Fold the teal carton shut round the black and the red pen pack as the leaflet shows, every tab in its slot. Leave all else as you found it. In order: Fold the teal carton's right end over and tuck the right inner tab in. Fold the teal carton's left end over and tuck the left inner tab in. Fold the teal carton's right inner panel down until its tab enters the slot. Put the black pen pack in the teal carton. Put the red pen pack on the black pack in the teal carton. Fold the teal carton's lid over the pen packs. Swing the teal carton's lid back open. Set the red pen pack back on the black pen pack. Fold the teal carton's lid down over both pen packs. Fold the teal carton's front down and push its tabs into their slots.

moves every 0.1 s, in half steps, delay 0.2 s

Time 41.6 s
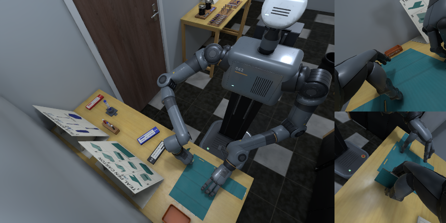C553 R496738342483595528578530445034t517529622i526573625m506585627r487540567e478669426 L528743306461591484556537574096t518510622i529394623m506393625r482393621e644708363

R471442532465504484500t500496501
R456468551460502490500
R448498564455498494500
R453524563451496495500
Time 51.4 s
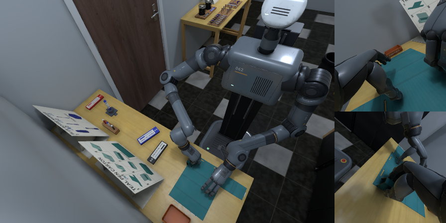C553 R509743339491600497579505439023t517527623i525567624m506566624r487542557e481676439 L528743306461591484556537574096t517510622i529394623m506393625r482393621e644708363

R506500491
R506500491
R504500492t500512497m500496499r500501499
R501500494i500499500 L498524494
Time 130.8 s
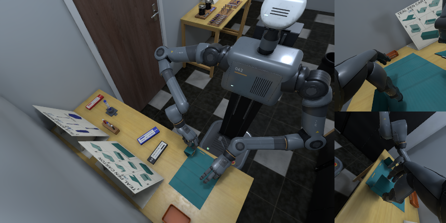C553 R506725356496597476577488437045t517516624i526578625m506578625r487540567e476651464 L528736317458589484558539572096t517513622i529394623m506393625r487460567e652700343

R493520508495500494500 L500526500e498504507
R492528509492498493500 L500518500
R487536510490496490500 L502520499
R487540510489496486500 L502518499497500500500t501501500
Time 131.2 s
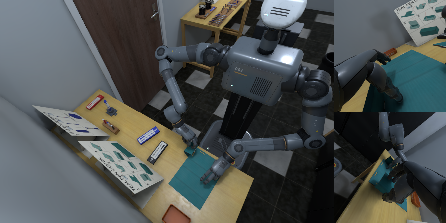C553 R505729358499596473576483438045t517516624i526578625m506578625r487540567e477651465 L529743317458589485558539571096t516513622i529394623m506393625r487460567e652701344

R490542507488496484500
R497536500490496487500
R507526492495498494500 Lt501502499
R510516490 Lt501503499
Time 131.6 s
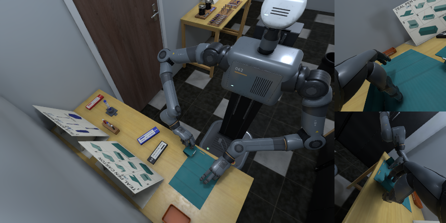C553 R504738360510593465576470442046t517516624i526578625m506578625r487540567e480658467 L529743317459590486559538571096t517511622i529394623m506393625r487460567e652701343

R505508494 L500516497
Lt501504499
L502516499
Lt501504499
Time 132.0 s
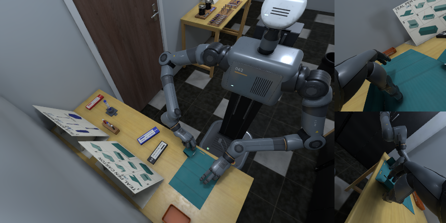C553 R505741359512592464576468443046t517516624i526578625m506578625r487540567e481663466 L529743317459590486559538571096t517512622i529394623m506393625r487460567e652701343

hold
Ri500500499
R498502497
Lt500504498
hold
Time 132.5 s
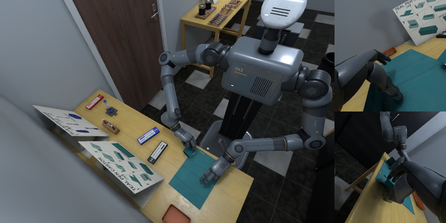C553 R505740359512592464576468443046t517516624i526578625m506578625r487540567e481663466 L529743317459590486559538571096t517512622i529394623m506393625r487460567e652701343

Lt500505498
Ri500500501
hold
Ri500499501
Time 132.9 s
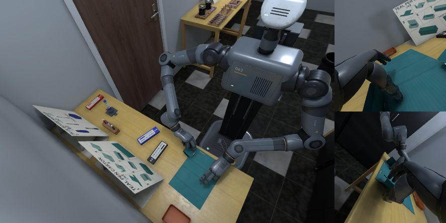C553 R505741359512592464576468443046t517516624i526578624m506578625r487540567e481663466 L529743317459590486559538571096t517512622i529394623m506393625r487460567e652701343

Lt500506498
Ri500499500 Lt500506497
hold
R502504496502500503500t500505500m500495500
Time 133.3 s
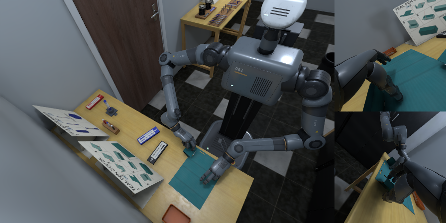C553 R505741359512592464576468443046t517516624i526578625m506578625r487540567e481663466 L529743317459590486559538571096t517512622i529394623m506393625r487460567e652701343

R507506490508502511500t500511500m500489500
R514510485515506516500t500503500i500498500m500499500 Lt500505497
R518512484518506521500t500503499i500496499m500502499r500500498
R520510483518506521500r500500497 Lt500506498
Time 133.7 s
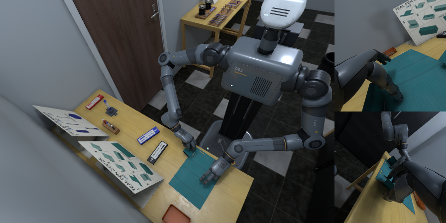C553 R506741358508594466576473442038t517521624i526578625m506573625r487540567e480662464 L528743317459590485559539571096t517512621i529394623m506393625r487460567e652701343

R520504483518506521500t500505499i499494500m500496500r500500497 Lt500506498
R515498484517506520500m500496500r500500497
R511498484520506513500t500504500i500496500m500496500r500500497
R506500488518504504500t500506499i500495499m500496499r500500497
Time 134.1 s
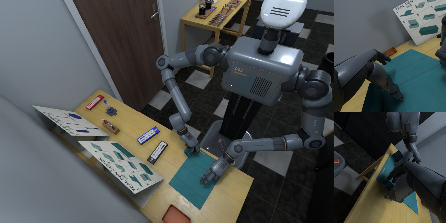C553 R509744355492598480576493436033t517524623i526573624m506574624r487540564e478663458 L529743317459590485559539571096t517512621i529394623m506393625r487460567e652701344

R502500493515502496500t500507499i500495499m500496499r500500497
R501500494510500493500t501507498i500495499m500496499
R499500496507500492500t501507499m500497500r500501498 Lt499506498
R500498497505500494500i500497500m500497500r500501498
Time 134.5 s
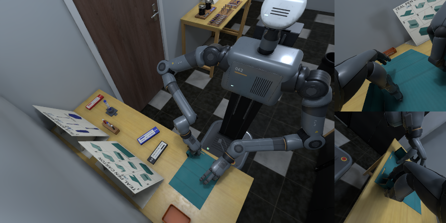C553 R511743353488599494575505434024t517528623i525568624m506568624r487540560e478667452 L529743317459590485559539571096t517512621i529394623m506393625r487460567e652701344

Rt500505499i500497500m500497499
Rt500505499i500497500m500496499r500501499
Rr500501499 Lt500505497
Rt500503500m500498500r500501499
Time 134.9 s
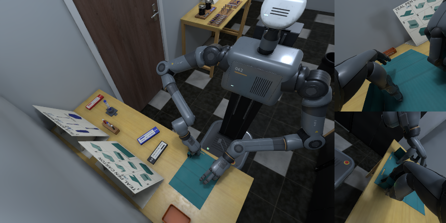C553 R511743353492600498575505434018t517532622i525565624m506566624r487541558e477666450 L528743317459590485559539571096t517512621i529394623m506393625r487460567e652701344

Rt500501500m500499500
Rt499500500i500501500r500500501 Lt500506498
Rt499499500m500500501r500499503
Rt499499500m500501500r500499504
